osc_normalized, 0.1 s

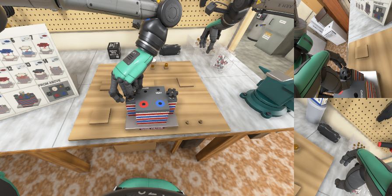R 683 -253 145, 0 0 -100, 99 11 0, 45, tips 15 17 124, 24 77 125, 7 77 126, -10 40 66, -22 39 60. L 357 73 139, -9 -2 -100, 57 -82 -4, 42, tips 15 -19 124, 24 -75 125, 6 -76 125, -10 -41 58, -22 -41 53. Base. Head 3 44. Camera 115 4 394, 66 4 -75, 5 -100 0

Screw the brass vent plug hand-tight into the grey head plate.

[0.000, 0.000, 0.000, 0.000, 0.000, 0.000, 0.05, 0.000, 0.000, 0.000, 0.000, 0.000, 0.000, 0.000, 0.000, 0.000, 0.000, 0.000, 0.000, 0.000, 0.000, 0.000, 0.000, 0.000, 0.000, 0.000, 0.000, 0.000, 0.03, 0.000, 0.000, 0.000, 0.000, 0.000, 0.000, 0.000, 0.000, 0.000, 0.000, 0.000, 0.000, 0.000, 0.000, 0.011, 0.000, 0.000, 0.000, 0.000, 0.000]
